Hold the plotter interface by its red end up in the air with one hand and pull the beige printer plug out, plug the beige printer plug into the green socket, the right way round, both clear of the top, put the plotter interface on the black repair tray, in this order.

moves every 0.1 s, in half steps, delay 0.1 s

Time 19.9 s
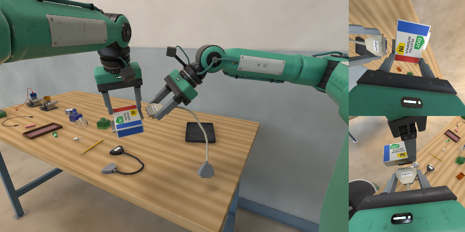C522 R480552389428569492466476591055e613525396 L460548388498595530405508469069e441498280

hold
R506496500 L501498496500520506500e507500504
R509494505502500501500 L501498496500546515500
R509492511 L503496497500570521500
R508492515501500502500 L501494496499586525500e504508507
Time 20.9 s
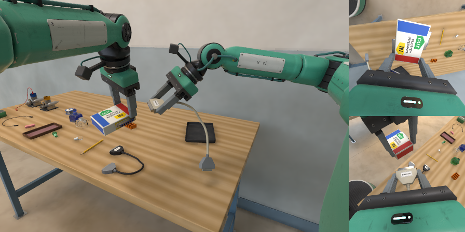C522 R481550397426567493467473590055e614525395 L460548388499596529446475580069e440501281

R491488522503500503500 L499498496498604533500
R491488522 L501496496500604534500
R491490522501500502500 L502496494498606533500e503512505
R492492520501500502500 L499496496499604531500
R493492517503500503500 L501496496499604531500e505504504
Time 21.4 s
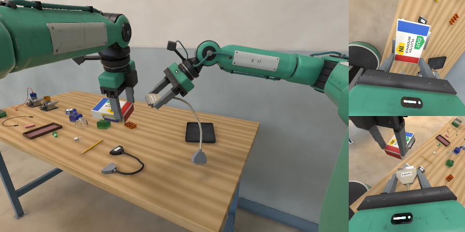C522 R478548403424565494467471590055e612526396 L460548388499596529545475585069e440503281

R490492514 L501498496499596529500
R485492508501500502500e483494507 L501496496500584527500e505506506
R484494504 L501498496500564521500
R487494500 L501498496500544515500
R491498495 L501496496502524507500
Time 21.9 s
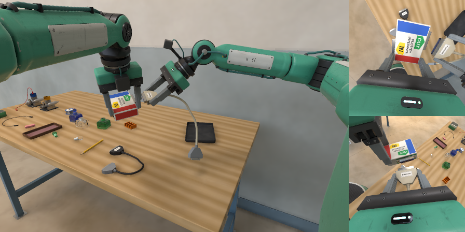C522 R474547406423564494468469589055e609525398 L460548388498596529593492535069e440504281

R494498494 L501496496501508502500
L499496496
R499498496
hold
hold
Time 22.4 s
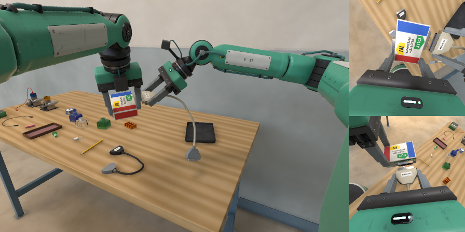C522 R473547406423564494468469589055e608525398 L460548388498596529595493531069e440504281

hold
hold
hold
hold
hold
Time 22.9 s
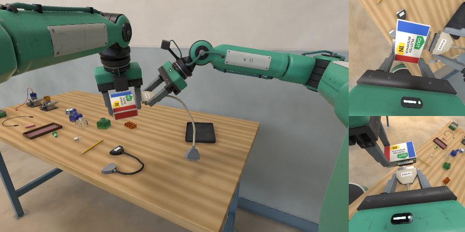C522 R473547406423564494468469589055e608525398 L460548388498596529595493532069e440504281

hold
hold
hold
hold
R493496496501500498500
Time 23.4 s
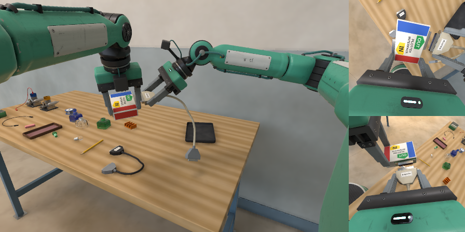C522 R473547406423564494468469589055e608525398 L460548388498596529595493532069e440504281

R485498493499500496500
R485498493499500496500
R489498495
R494498494 L503496497502502499500
R496498493 L505496497
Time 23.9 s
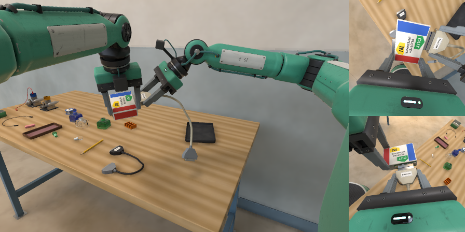C522 R470547405425565494467470590055e604525400 L460548388498596529595492532069e440504281

R495498490 L507496498502504499500
R491500487501498498500 L506496500501506496500
R492500485 L508496500
R490500484 L510496501
R489500482 L512496502504506499500
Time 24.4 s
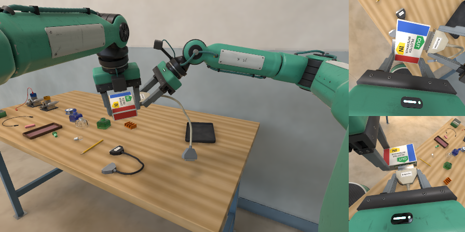C522 R469548405425566496468470590055e603525400 L459548388500596528595491531069e440505281

R489500482 L514496502
R487500481
R487500481499494502500 L515494505
R487500481
R487500479 L517494505506508495500
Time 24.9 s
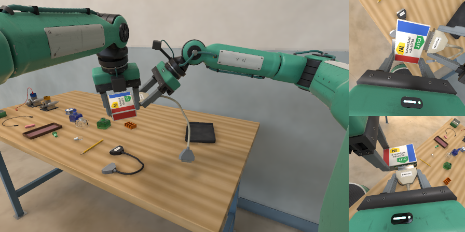C522 R469548405425566496468469590055e602525400 L459548388499596528595492531069e439505281

R486500479
R486502479
hold
R488502478 L521494506
hold
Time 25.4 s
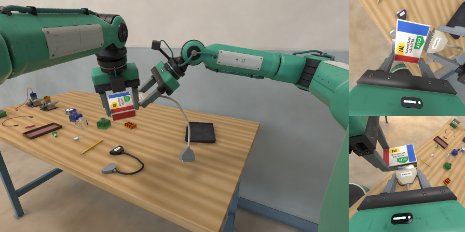C522 R468548405425566496468469590055e602525400 L458548387499596529595491531069e439505281

L521494506
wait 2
L521494506505510497500
R486502477 L521494506505512497500
R484502476
L523494507506512495500
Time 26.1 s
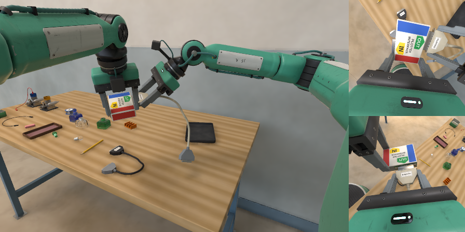C522 R468548405425566497469469590055e602525401 L458548387499596528595492530069e439505281

R485502474498492501500
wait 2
L524494509
R485502474 L524494509506512495500
R483502474 L524494509506512494500
R482502471
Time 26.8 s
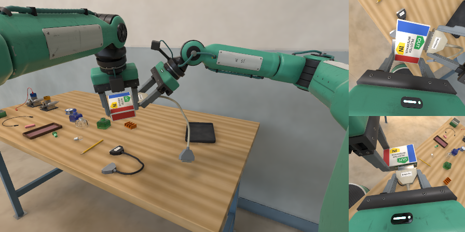C522 R468548404425566497469469590055e602525401 L458548388500596528595491529069e439505281

hold
hold
hold
hold
hold
